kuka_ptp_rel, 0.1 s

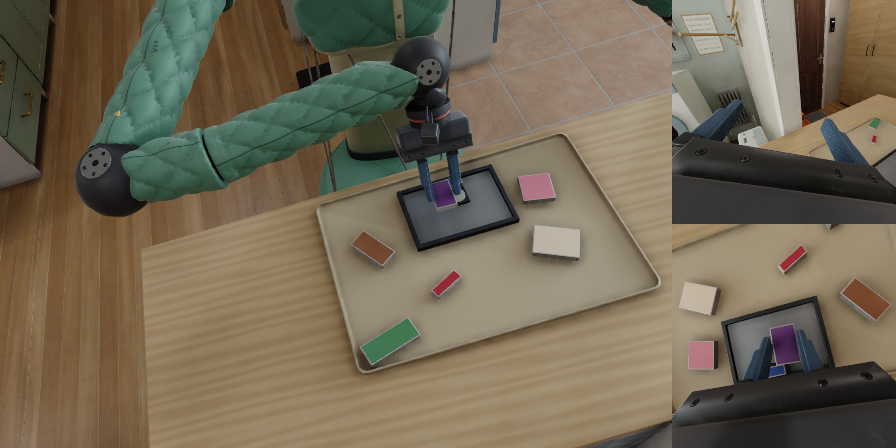R joints 80 25 -87 130 -128 98 94, 584 73 66, 49 7 -87, 14 -99 0, 34. L joints 3 50 39 140 -115 62 -7, 573 487 368, 97 -25 -7, -26 -90 -36, 110. Torso joints 601. Camera 1116 -11 831, -54 -11 -84, 6 98 -17

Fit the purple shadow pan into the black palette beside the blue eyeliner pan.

R: PTP_REL {A1 -0.22, A2 0.36, A3 -0.29, A4 0.54, A5 -0.44, A6 -0.37, A7 -0.41}
R: GRIP(29.3)
